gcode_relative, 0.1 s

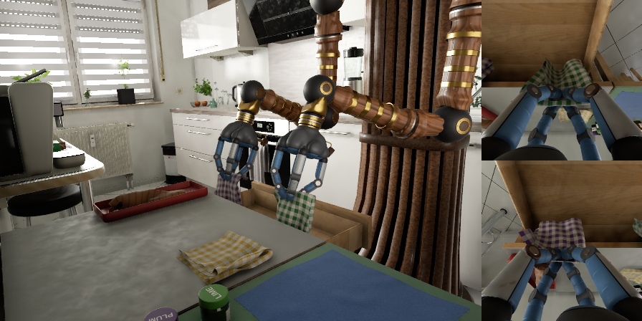R 596 -227 821, 40 0 -92, 65 70 29, 8, tips 0 -14 177, 13 -2 177, -1 13 177, -13 1 177. L 597 51 822, 41 0 -91, -64 71 -29, 9, tips 0 16 177, 14 1 176, -1 -13 176, -13 -1 176. Base. Camera 1173 630 1100, -58 -79 -22, -80 60 -5

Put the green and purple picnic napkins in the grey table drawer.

T1 G91 G1 X4.5 Y0.1 Z-3.5 A0.1 B-0.3 C0.0 S0.0
T2 G91 G1 X4.0 Y0.4 Z-3.0 A0.1 B-0.2 C0.0 S0.0
